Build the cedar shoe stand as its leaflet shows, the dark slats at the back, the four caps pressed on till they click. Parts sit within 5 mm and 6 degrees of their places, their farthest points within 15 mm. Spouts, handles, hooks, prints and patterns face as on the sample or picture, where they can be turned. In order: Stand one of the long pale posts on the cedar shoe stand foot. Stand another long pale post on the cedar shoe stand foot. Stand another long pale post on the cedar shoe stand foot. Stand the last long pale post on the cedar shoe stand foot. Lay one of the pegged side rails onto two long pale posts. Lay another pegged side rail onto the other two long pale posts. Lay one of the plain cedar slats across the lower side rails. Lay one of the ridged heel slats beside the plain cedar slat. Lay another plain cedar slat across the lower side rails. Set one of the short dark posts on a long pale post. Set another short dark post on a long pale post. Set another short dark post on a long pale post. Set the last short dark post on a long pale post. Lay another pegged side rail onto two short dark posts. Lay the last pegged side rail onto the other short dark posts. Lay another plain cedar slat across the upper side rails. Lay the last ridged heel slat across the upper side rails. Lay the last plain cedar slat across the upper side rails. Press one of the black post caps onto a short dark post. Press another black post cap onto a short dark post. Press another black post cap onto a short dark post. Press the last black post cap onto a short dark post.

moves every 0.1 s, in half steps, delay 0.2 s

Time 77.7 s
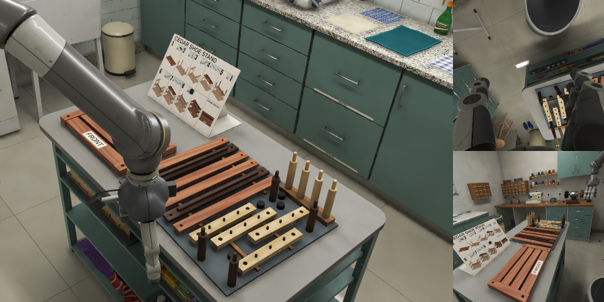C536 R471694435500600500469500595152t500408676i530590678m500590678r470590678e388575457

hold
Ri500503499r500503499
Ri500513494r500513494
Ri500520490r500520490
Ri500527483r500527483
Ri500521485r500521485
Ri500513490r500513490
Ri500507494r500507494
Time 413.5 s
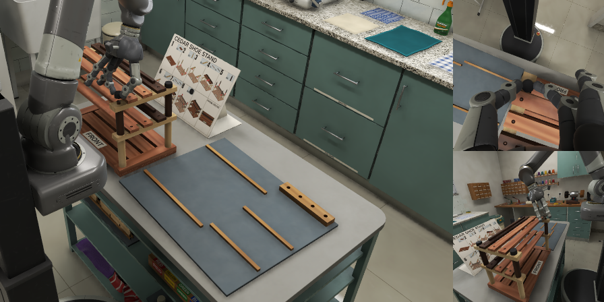C536 R427696597482593468414501550020t500476675i530599675m500519677r470601674e424578538

hold
R500500498
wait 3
R500506498
R499514496
R499514496
R498510500e496502509
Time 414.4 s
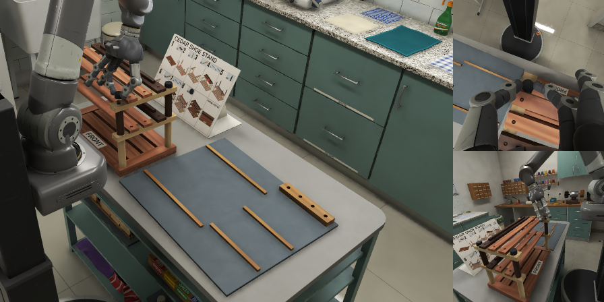C536 R427697597482593468413500550020t500476675i530599675m500519677r470601674e424578539

R500510500
R500510500500498500500
R500506500
hold
hold
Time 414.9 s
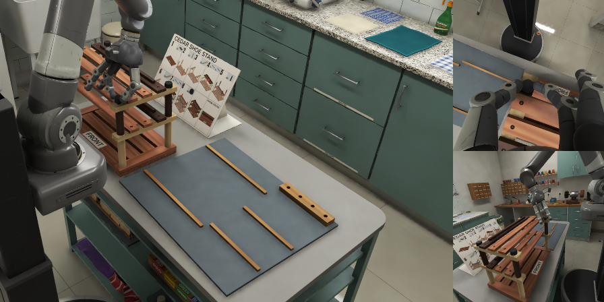C536 R427700597482593468413501550020t500476675i530599675m500519677r470601674e424578540

R499504498t500518493m500474489r500507495
R497510497t500528487i500501499m500459478r500508495
R499512498t500532484i500500499m500454473
R500512498t500533484i500499500m500454472r500506496
R500514498i500496501
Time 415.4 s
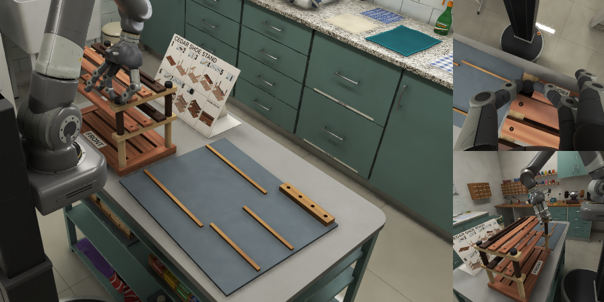C536 R426701596482593468413500550019t500477675i530599675m500519677r470602674e424579541

R500518500t500532484
R500518500i500497501m500453472r500503498
hold
hold
R500508498t500517494m500474489r500502499
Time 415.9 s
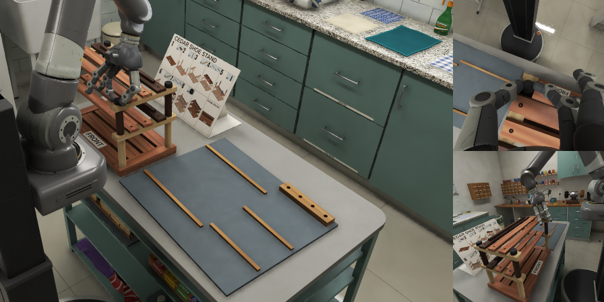C536 R426702597482593468413500550018t500478675i530595676m500519677r470605672e424579541

R500500498500500500500t500499500m500499500r500499500
R500500498t500498500m500501500r500499500
R500498498t500498500m500502500
R500486500t500497500m500503500r500498502
R500468500t500493500i500509496m500508500r500503498
R499446496i500516492m500508500r500514491
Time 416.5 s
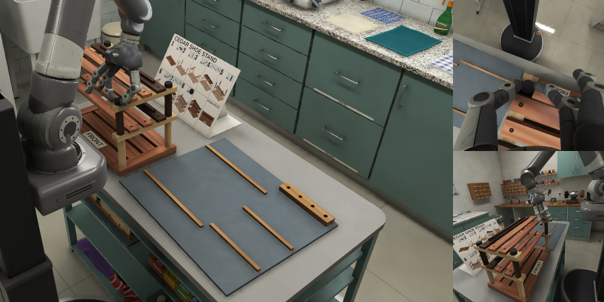C536 R426702596482593468413500550024t500475675i530595676m500522677r470604673e424579541

R498430489i500517490
R493422470t500497501i500516489m500503501r500511492
R488424446i500514490r500505496
R485438431r500505496
R484456428i500506495r500505495
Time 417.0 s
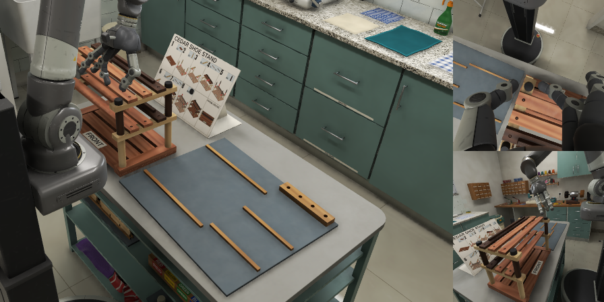C536 R425682590482593469413500550040t500467676i530618662m500530678r470618663e417572526

R488472444r500505495
R492482463i500502498r500505496
R496492483r500505496
hold
Rr500504497
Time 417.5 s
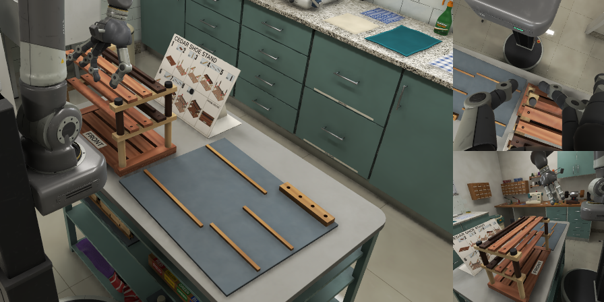C536 R422675577482593469413500550041t500467676i530624657m500531678r470621660e409569513

hold
R500500498
hold
hold
hold
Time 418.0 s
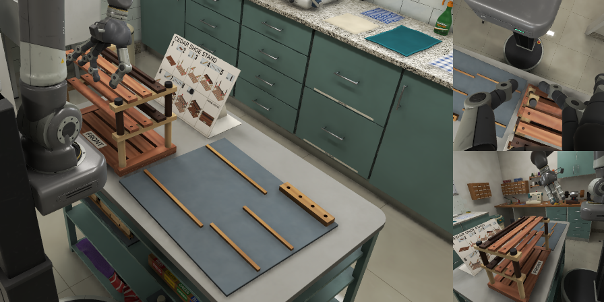C536 R422675577482593468413500550041t500467676i530624657m500531678r470624658e409569513

hold
hold
hold
hold
hold
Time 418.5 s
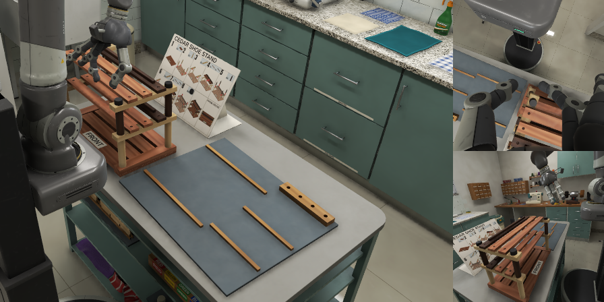C536 R422675577482593468413500550041t500467676i530624657m500531678r470624658e409569513

done
